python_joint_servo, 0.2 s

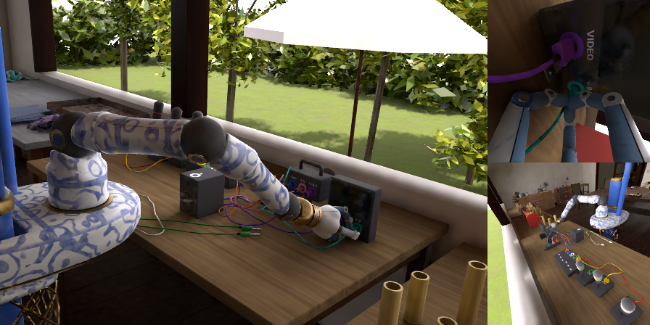R joints 70 80 45 83 -22 -22 -7, 665 -403 794, 86 -26 -43, 21 -60 77, 2, tips 0 -10 132, 5 3 130, -9 6 133. Torso joints 514. Base. Camera -418 -1059 1376, 67 68 -31, 72 -69 5
arm.servo_j([1.222, 1.391, 0.789, 1.448, -0.378, -0.378, -0.118])
arm.gripper.move(0.002)
arm.move_thumb(0.000, -0.010, 0.132)
arm.move_index(0.005, 0.003, 0.130)
arm.move_middle(-0.009, 0.006, 0.133)
torso.move(0.514)
base.move(0.000, 0.000, 0.000)

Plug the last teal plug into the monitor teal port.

arm.servo_j([1.222, 1.395, 0.791, 1.446, -0.382, -0.377, -0.117])
arm.gripper.move(0.000)
arm.move_thumb(0.000, -0.006, 0.130)
arm.move_index(0.005, 0.002, 0.130)
arm.move_middle(-0.003, 0.002, 0.129)
